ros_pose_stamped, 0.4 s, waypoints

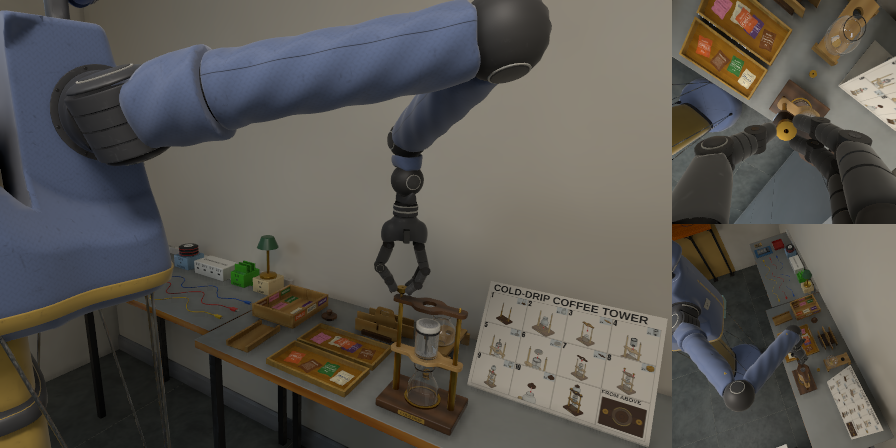R 659 -359 321, 1 0 -100, 69 -72 1, 17, tips 0 -21 177, 15 21 178, -15 18 178. Base. Camera -183 -968 735, 68 69 -25, 71 -70 2
pose: {position: {x: 0.6588, y: -0.3586, z: 0.3207}, orientation: {x: 0.928, y: 0.373, z: 0.002, w: 0.003}}
gripper: {position: 0.0174}
thumb: {thumb_x: 0.0000, thumb_y: -0.0206, thumb_z: 0.1766}
index: {index_x: 0.0152, index_y: 0.0206, index_z: 0.1782}
middle: {middle_x: -0.0152, middle_y: 0.0181, middle_z: 0.1777}
base: {forward: 0.0000, left: 0.0000, turn_left: 0.000}

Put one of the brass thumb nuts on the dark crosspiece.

pose: {position: {x: 0.6595, y: -0.3588, z: 0.3155}, orientation: {x: 0.928, y: 0.373, z: 0.003, w: 0.003}}
gripper: {position: 0.0023}
thumb: {thumb_x: 0.0000, thumb_y: -0.0147, thumb_z: 0.1746}
index: {index_x: 0.0152, index_y: 0.0154, index_z: 0.1768}
middle: {middle_x: -0.0152, middle_y: 0.0143, middle_z: 0.1765}
